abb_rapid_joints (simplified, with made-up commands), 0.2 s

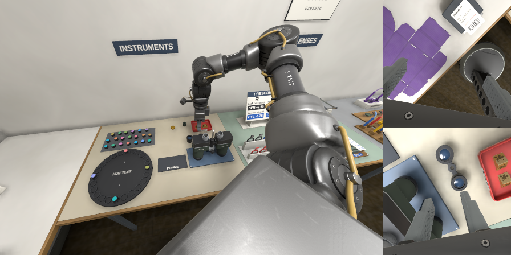R joints 120 51 -130 111 -69 12 99, 475 -395 999, -1 0 -100, 73 -68 -1, 39. L joints -3 142 2 102 -73 50 112, 372 529 1269, 0 0 -100, 0 -100 0, 110. Torso joints 763. Base. Head -39 44. Camera 114 -52 1463, 56 -45 -70, -63 -78 0
T_ROB_R: MoveAbsJ [120.1,50.8,-130.3,111.0,-68.6,12.0,98.8], v10, fine, tool0;
T_ROB_R: g_MoveTo 38.6;
T_ROB_L: MoveAbsJ [-2.9,142.2,2.2,101.7,-73.0,50.1,112.2], v10, fine, tool0;
T_ROB_L: g_MoveTo 110.0;
Set_torso [763.2];
Set_base [0.0,0.0,0.0];
Set_head [-38.9,44.0];

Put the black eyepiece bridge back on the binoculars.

T_ROB_R: MoveAbsJ [111.0,49.7,-127.2,106.0,-66.0,7.2,87.4], v300, fine, tool0;
T_ROB_L: MoveAbsJ [-2.8,141.9,2.2,102.1,-72.9,49.8,112.5], v10, fine, tool0;
Set_torso [765.7];
